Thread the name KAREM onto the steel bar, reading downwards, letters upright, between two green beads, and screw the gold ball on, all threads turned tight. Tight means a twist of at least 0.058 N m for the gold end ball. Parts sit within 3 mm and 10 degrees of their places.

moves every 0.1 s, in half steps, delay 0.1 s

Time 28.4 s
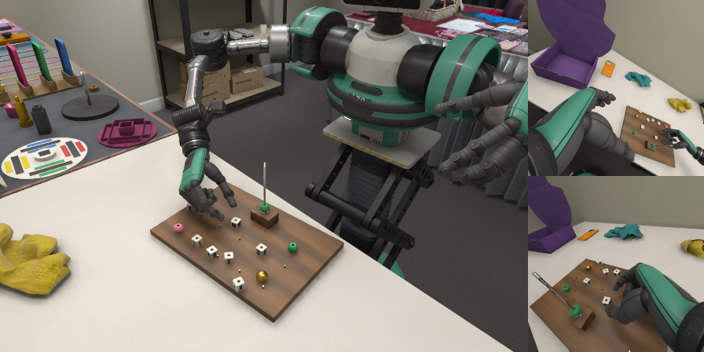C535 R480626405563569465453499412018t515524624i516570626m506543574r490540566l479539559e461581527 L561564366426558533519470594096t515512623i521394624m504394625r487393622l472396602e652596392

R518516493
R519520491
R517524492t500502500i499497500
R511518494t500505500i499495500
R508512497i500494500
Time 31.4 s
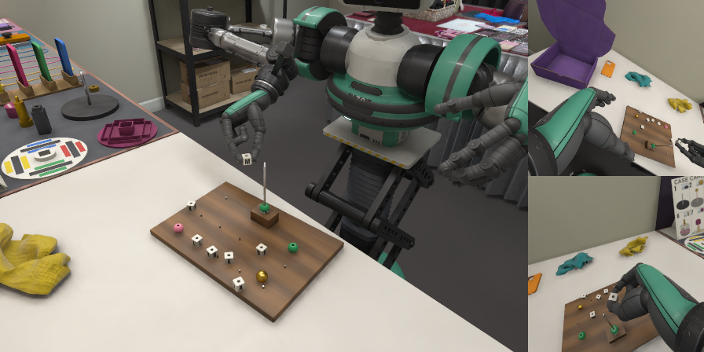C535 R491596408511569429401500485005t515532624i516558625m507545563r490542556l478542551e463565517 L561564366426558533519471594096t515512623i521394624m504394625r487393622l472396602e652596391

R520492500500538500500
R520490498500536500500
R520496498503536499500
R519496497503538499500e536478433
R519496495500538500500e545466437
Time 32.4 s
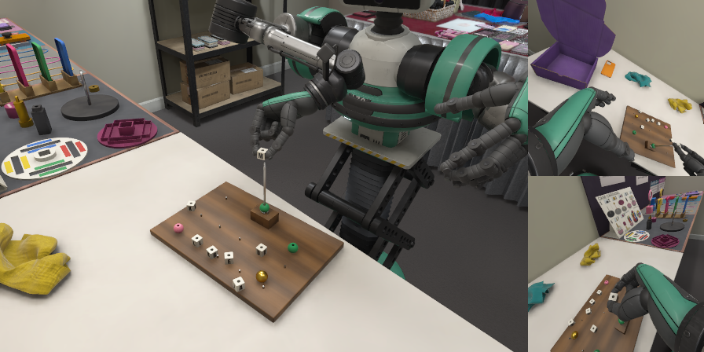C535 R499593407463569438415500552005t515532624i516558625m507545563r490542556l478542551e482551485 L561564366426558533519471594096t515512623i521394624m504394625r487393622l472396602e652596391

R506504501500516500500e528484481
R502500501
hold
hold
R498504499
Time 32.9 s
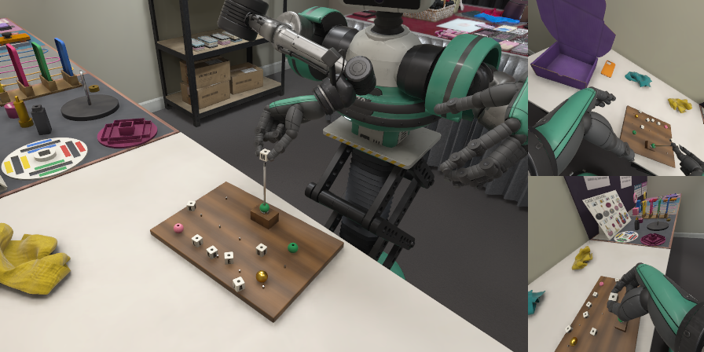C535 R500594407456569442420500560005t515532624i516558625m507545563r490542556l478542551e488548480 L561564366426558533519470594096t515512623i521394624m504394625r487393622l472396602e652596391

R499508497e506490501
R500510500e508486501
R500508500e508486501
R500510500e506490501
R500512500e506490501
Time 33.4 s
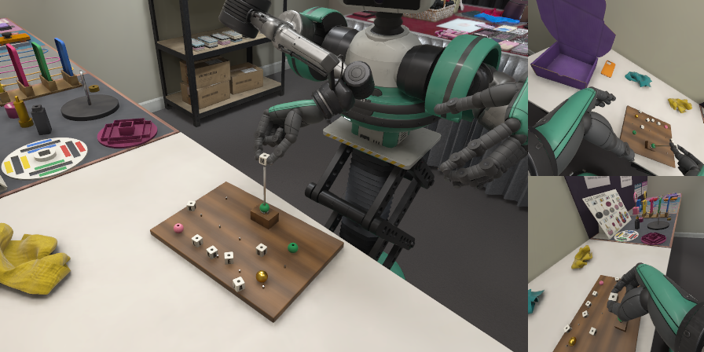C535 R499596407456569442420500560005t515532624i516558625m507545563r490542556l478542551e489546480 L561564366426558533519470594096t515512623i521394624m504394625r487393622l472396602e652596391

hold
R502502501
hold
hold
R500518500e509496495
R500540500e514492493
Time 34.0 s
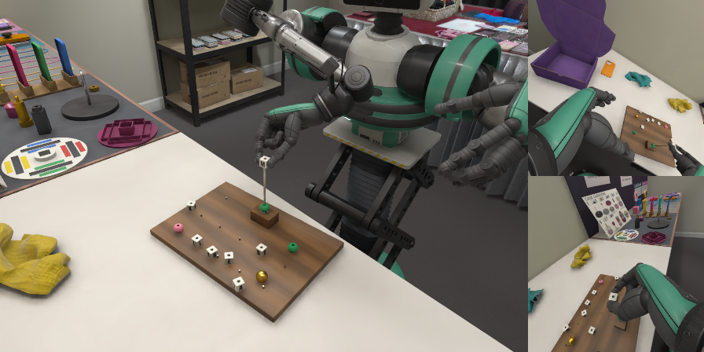C535 R499598407456569442420500560005t515532624i516558625m507545563r490542556l478542551e490545480 L561564366426558533519470594096t515512623i521394624m504394625r487393622l472396602e652596391

R500556500
R500564500
R500568500
R499564502
R500552500
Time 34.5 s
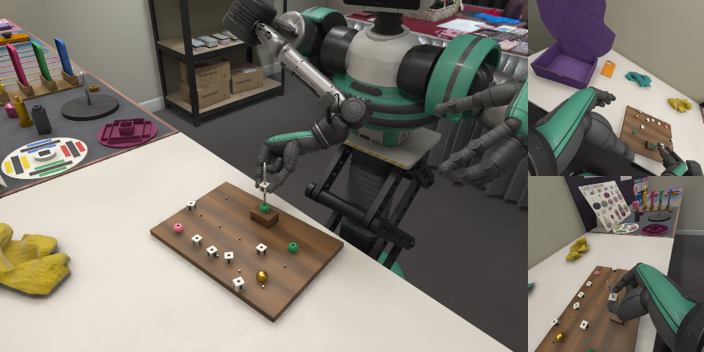C535 R499614407456569442420500560005t515532624i516558625m507545563r490542556l478542551e492548477 L561564366426558533519470594096t515512623i521394624m504394625r487393622l472396602e652596391

R500538500t501508498i501493498r500501500e495526491
R499522502t500503499i500497499e493522495
Rt500499500i500501500r500499500
Rt500499500i500501500r500499500
Rt500498500i500502500
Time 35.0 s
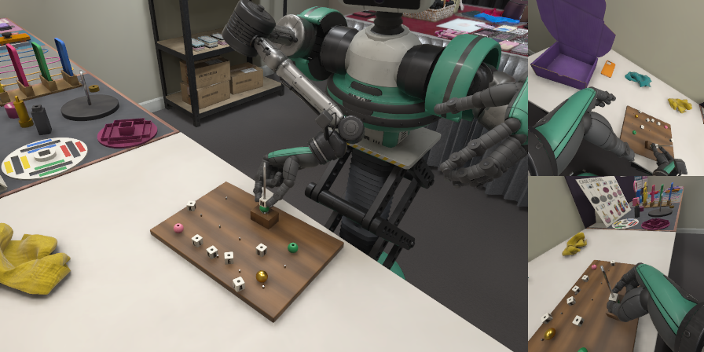C535 R499621407457569442420500560007t515530624i516560625m507545563r490542556l478542551e491554474 L561564366426558533519470594096t515512623i521394624m504394625r487393622l472396602e652596391

R502500501t500498500i500502500
Rt500494500i499507500m500500502r500500501l500499501
Ri499508500m500501504r500498503l501497503
Rm500500505r500499506l500499504
Ri500503500m500498507r500499504l500499503
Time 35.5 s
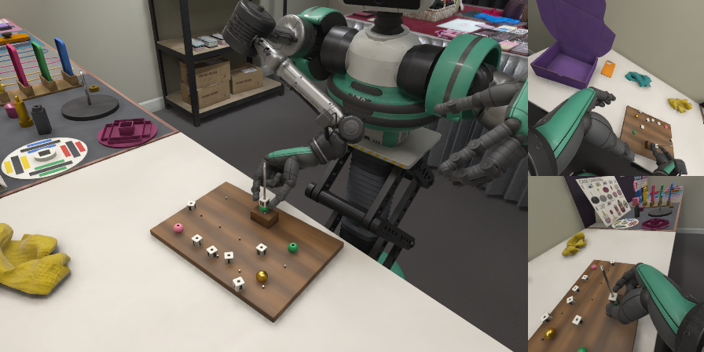C535 R499621407457569442420500560017t515525624i515568625m507545566r490540558l478540553e491554474 L561564366426558533519470594096t515512623i521394624m504394625r487393622l472396602e652596391

Rm500499506r500500503l501500505
Rm500500502r500500502 Li499500500m500507500r500502500
Rm500500502r500500502l501500504 Li497500500m500533494r500520501l501508504
Rr500500502l500500502 Li495500500m501555473r501551487l503537506
Rr500500502 Lm502549457r502561457l507561486
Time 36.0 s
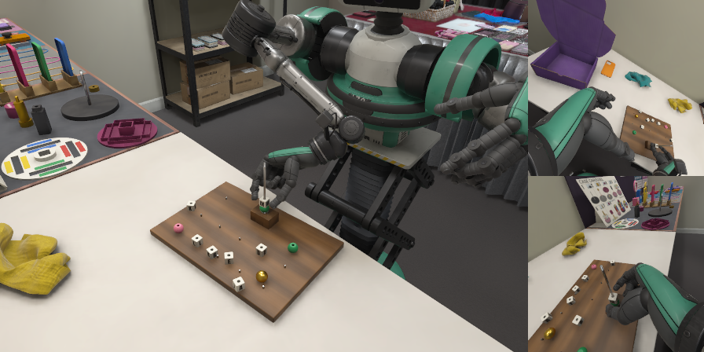C535 R499621407457569442420500560018t515524624i515570625m507544572r490540564l479539559e491554474 L561564366426558533519470594091t515512623i519394624m504418622r487408623l473402605e652596391

Rm500500502r500500502 Li497500500m502526462r502540448l506552460
Lr502513464l504525456
Lm500502493r501501488l500503475
Lm500500494r500500498l500500492
R499498502 L497502501t500498501i500507502m500500496r500500496l500499495
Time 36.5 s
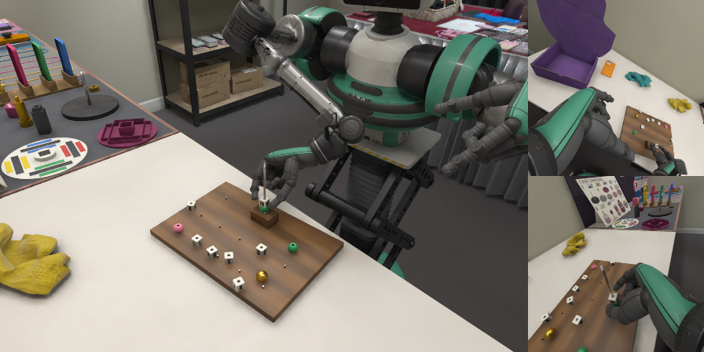C535 R499621407457569442420500560018t515524624i515570625m507543575r490540566l479539560e491554474 L561564366426558533519470594071t515512623i515395624m506457578r490460570l479462564e652596391

R505490509 L483514504498498504500t500492501i500512501
R510482517 L465530507497496507500t500488501i500515501
R506476531499492502500 L445546511494492508500t500487501i500511500
R494470543497482503500 L430558516494490508500i500511500
R474460556495476502500 L422562519492490508500i500512500
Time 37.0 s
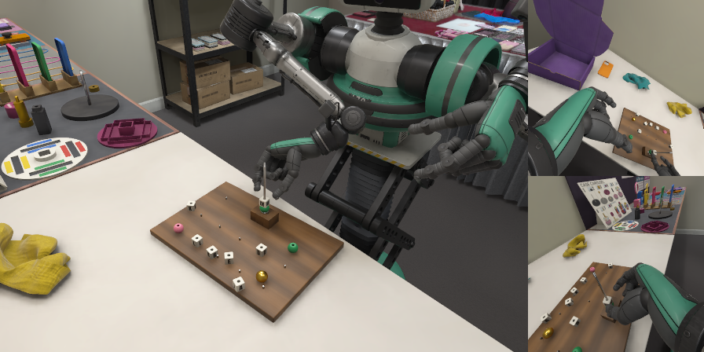C535 R501617412458569440418500557018t515524624i515570625m507543575r490540566l479539560e490551477 L552572367422556529516474595049t515498627i515412626m506457575r490460566l478461560e651600392

R453456565495474502500 L422562519491490505500t500497498i500511500
R436454562497472503500 L422564519490490502500t500492499i500512500
R427454553497472503500 L421564516490490502500t500489500i500505500e477488482
R421456547495474502500 L423564512492488499500t500488500i500505500e449516476
R418456543494476504500 L423564512491488496500t500489500
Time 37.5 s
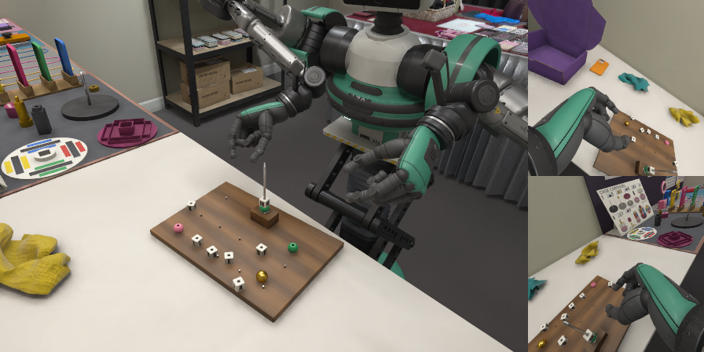C535 R487605427474565429406500534018t515524624i515570625m507543575r490540566l479539560e475541505 L531590372418555517509482598030t515488624i515428626m506457574r490460566l478461560e649600391

R417456545494476504500 L420564514490488493500t500494500i500501500
R419456548495476502500 L419564515491488492500t500492499i501512498m500500499r500499499l501500499
R422456554496474500500e496584672 L419562515491490490500t500499500i500501500m500499500r500499500l501500500
R429456559494474499500e510616659 L420562514490490489500t500497500i500502500m500499500
R434458563493476501500 L421564512490490487500t500499500i499495500m500500501r500500501
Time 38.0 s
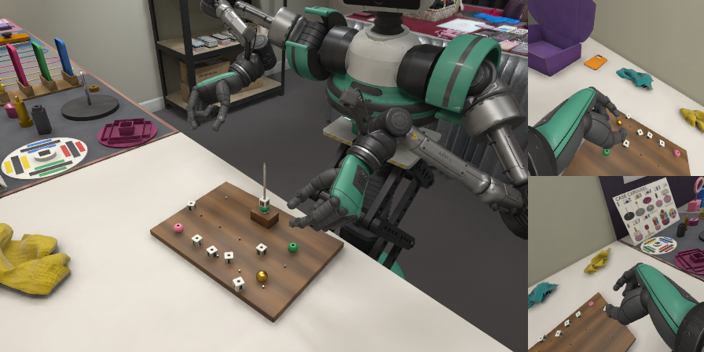C535 R467594439492561421401501511018t515524624i515570625m507543575r490540566l479539560e469551549 L510607375422562505498490600017t515477624i516434625m506456574r490459566l479461559e625613387

R441462562495480502500 L422562510492490483500i499497500
R457470549497482503500 L429558509495492482500
R471478533497486501500 L439552506495492482500
R484488517497492501500 L455542503495494482500m500500499
L470528500497494486500
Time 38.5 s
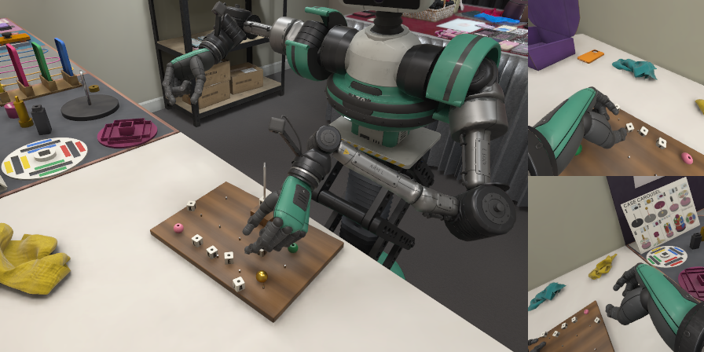C535 R455586451505558418400500494018t515524624i515570625m507543575r490540566l479539560e477574575 L491623377432573495490498599017t516476624i515431625m506456575r490460566l479461560e601619391

R500500500500500500500 L485514500499496493500
hold
hold
hold
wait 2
L493510501
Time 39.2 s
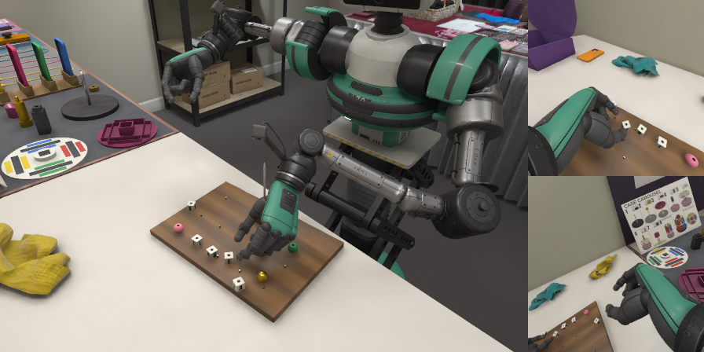C535 R455586451505557418400500494018t515524624i515570625m507543575r490540566l479539560e478575576 L488626377436577492488500599017t516476624i515431625m506456574r490460566l479461560e595619392

L484520502
L480524502
L480522500t499498500i500503500
L487518499t499496500i500505500
L491512501i500505500
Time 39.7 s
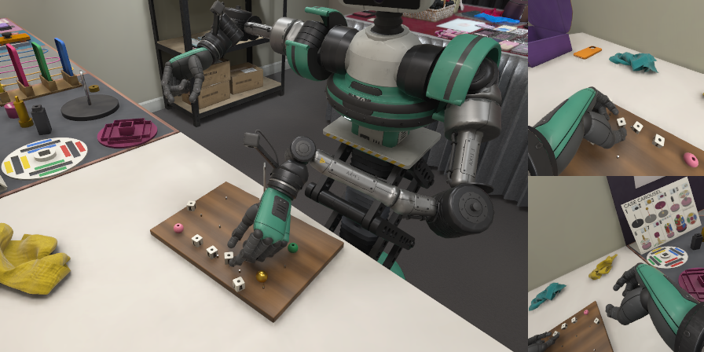C535 R455586451505557418400500494018t515524624i515570625m507543575r490540566l479539560e478575576 L485631377436577492488500599017t515475624i515431625m506456574r490460566l479461560e593620394

Lt500496500i500505500e500496496
Lt500497500i500505500
Lt500497500i500505500
Lt500497500i501506500
Lt500497500i501506500
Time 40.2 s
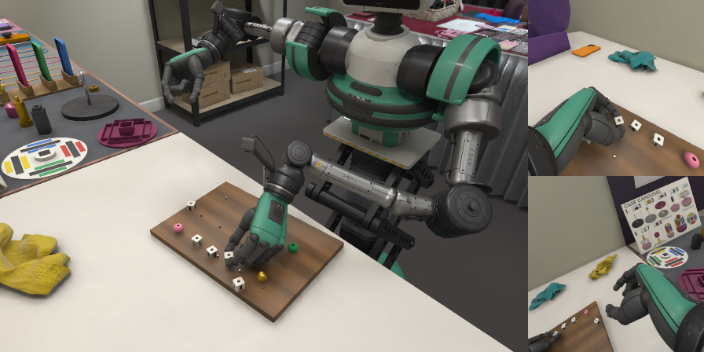C535 R455586451505557418400500494018t515524624i515570625m507543575r490540566l479539560e478575576 L483633377436576492488500599007t515470624i515439626m506456574r490460566l479461560e592620394

Lt500499500i500503499
Lt501494498i501506497m500500499r500500499l500500499
L500492500t501489497i501509496m500500497r500500497l500500497
L502480501500502500500t501488497i501510497
L505462504500510500500i502510497m500500497r500500497l501500497
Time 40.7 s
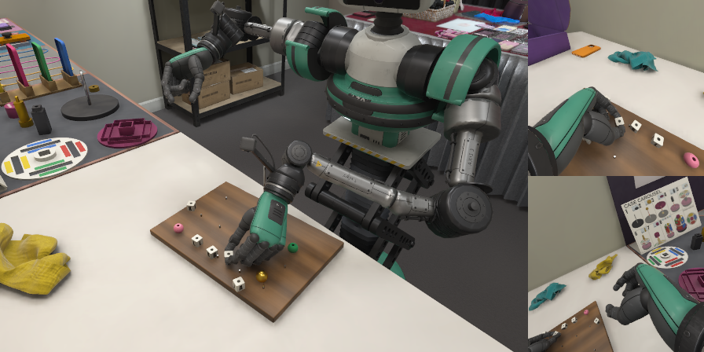C535 R455586451505557418400500494018t515524624i515570625m507543575r490540566l479539560e478575576 L483632377436577492488500599005t515469624i516442625m506456573r490460565l479461558e592620394

L509448508500518500500m500500497r500500497
L518436519500526500500i502511496m500500497l501500498
L529428530500532500500m500500497r500500497l500500498
L534424537500534500500e533472475
L535424541500534500500m500500497r499500497l500500498e530470476
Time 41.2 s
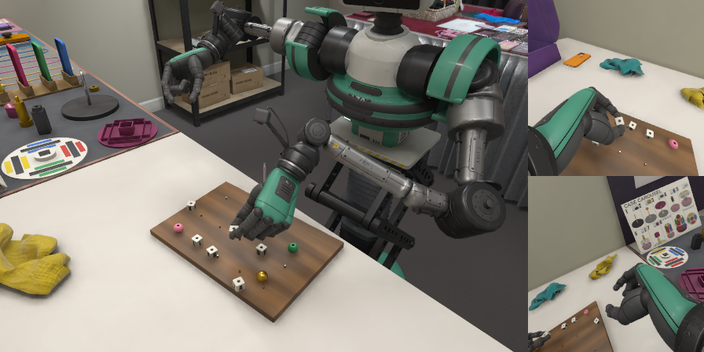C535 R455586451505557418400500493018t515524624i515570625m507543575r490540566l479539560e478575576 L487618382436576504506500600004t515469624i516442625m506456568r491460561l479461555e596616390

L536428544500534500500
L533434545498534499500i501510497m500500497r500499498l500499498
L530438548500534500500
L524446550501534498500
L519462547501534498500t502489497m500499498r499499499l500499499
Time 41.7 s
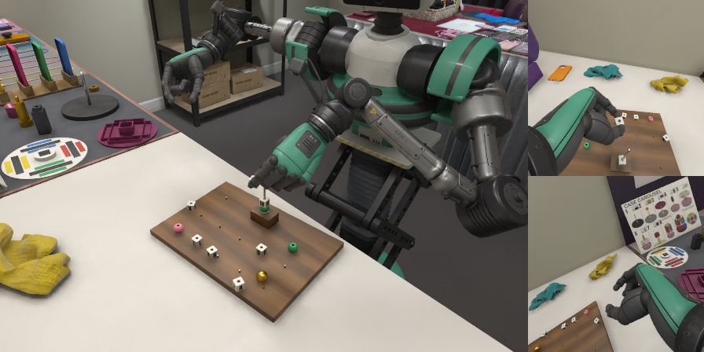C535 R455586451505557418400500493018t515524624i515570625m507543575r490540566l479539560e478575576 L496599394440576523537501593004t515469624i516442626m507456564r490459557l479460552e603610385

L513476540500530500500
L509492530500526500500
L505502518500520500500r500498499l500499500
L503506508500512500500
hold
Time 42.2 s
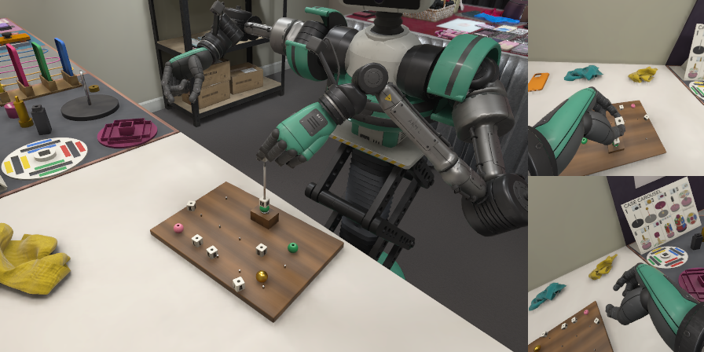C535 R455586451505557418400500493018t515524624i515570625m507543575r490540566l479539560e478575576 L500594404448577538559500581005t515469624i516442626m507455562r490458556l478459551e605608384

L500500500502500501500
hold
L500500500
L502502501500496500500
L502504501500492500500
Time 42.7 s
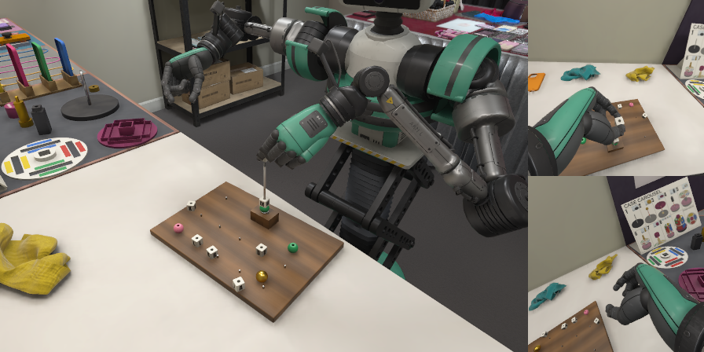C535 R455586451505557418400500494018t515524624i515570625m507543575r490540566l479539560e478575576 L500594405449576539561500580005t515469624i516442626m507455562r490457556l478458551e605609384

L500508500
L499510502
L500510500
L500510500
L500508500
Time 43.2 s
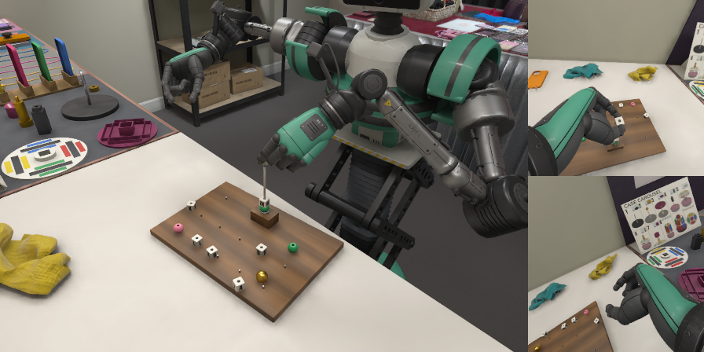C535 R455586451505557418400500494018t515524624i515570625m507543575r490540566l479539560e478575576 L500596405447576537558500582005t515469624i516442626m507455562r490457556l478458551e606610385

hold
hold
hold
L502514501
L502532501e519508502
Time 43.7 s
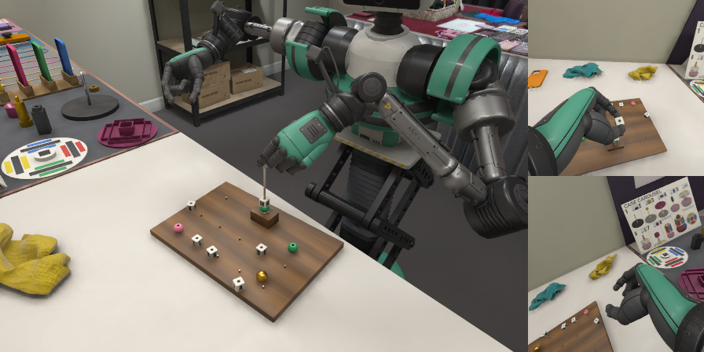C535 R455586451505557418400500494018t515524624i515570625m507543575r490540566l479539560e478575576 L500598405447576537558500582005t515469624i516442626m507455562r490457556l478458551e606610385

L500548500
L499556497
L500556500
L500552500
L500542500
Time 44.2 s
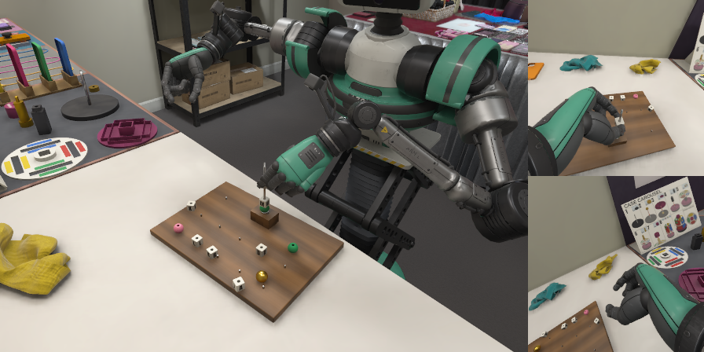C535 R455586451505557418400500493018t515524624i515570625m507543575r490540566l479539560e478576576 L500611405447576537558500582005t515469624i516442626m507455562r490457556l478458551e612615387

L502532501t500492497i501508497
L500518500t500497499i500503499
L500506500t500501500i500499500
Li500499500
Lt501502500i500498500
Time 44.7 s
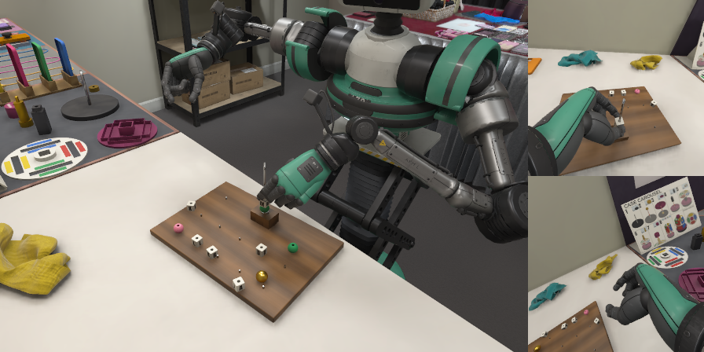C535 R455586451505557418400500494018t515524624i515570625m507543575r490540566l479539560e478576576 L500617405447576537558500582007t515470624i516441626m507455562r490457556l478458551e615617389

Lt500502500i499498500
Lt500505500i499493500m500500502r500501501l500501501
Lt500506500i500491500r500501502l500500503
Lt500504500i500493500m500501507r500502506l500501504
Lm500503506r500501504l501503504
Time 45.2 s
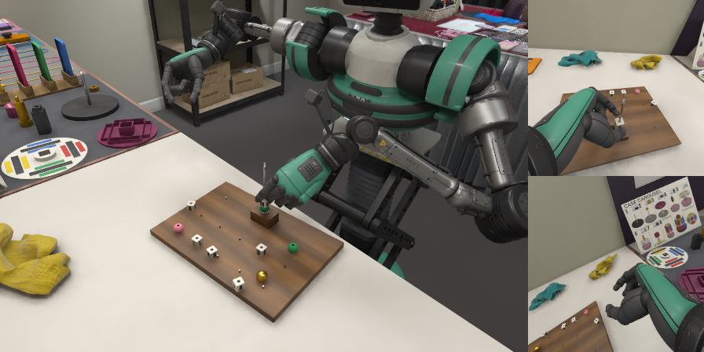C535 R455586451505557418400500494018t515524624i515570625m507543575r490540566l479539560e478576576 L500617405447576537558500582017t515476624i515432626m507455564r490458558l478458553e615617389

Lm500501508r500501507l501502505
L507494494
L516486489r500501503
L514488478504504506500m500500502r500500501l500500501
L507494464512510514500r500500501
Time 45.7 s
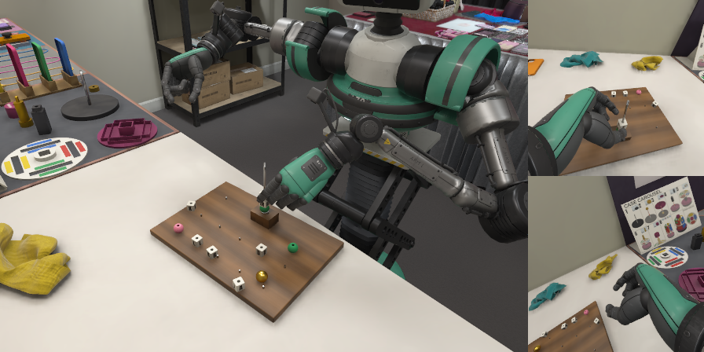C535 R455586451505557418400500493018t515524624i515570625m507543575r490540566l479539560e478576576 L502615403447576538558500581018t515477624i515430626m507457573r490460565l478461559e617616388

L487506440514514517500
L464516421514516517500l501500501
L441522416510518513500
L425522422502520505500
L421526436495518496500
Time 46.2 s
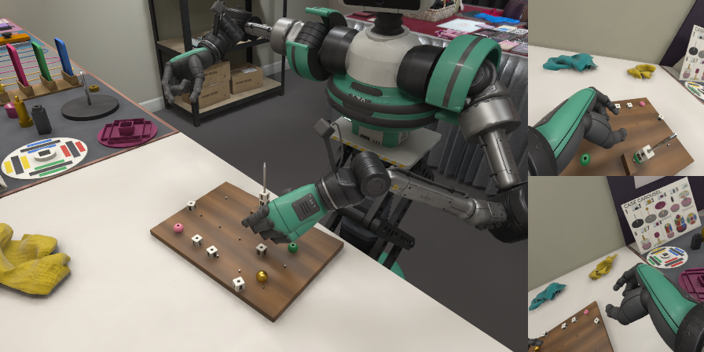C535 R455586451505557418400500494018t515524624i515570625m507543575r490540566l479539560e478576576 L493618386445564553569500572018t515477624i515430626m507457574r490460566l479461560e619617388

L426530449491514492500
L445532472489510491500
R502498501 L462530492487506490500
L480518502490502493500
L492506503
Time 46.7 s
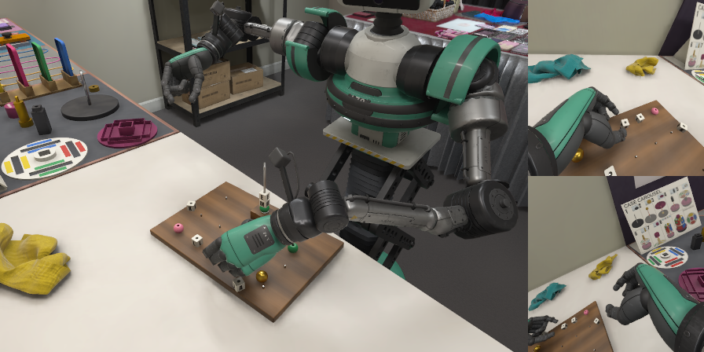C535 R455586451505557418400500494018t515524624i515570625m507543575r490540566l479539560e478576575 L479627377456572553577500564018t515477624i515430626m507457574r490460566l479461560e599614388

L500502500498500499500
hold
hold
L495506507
L488514512
L487522514
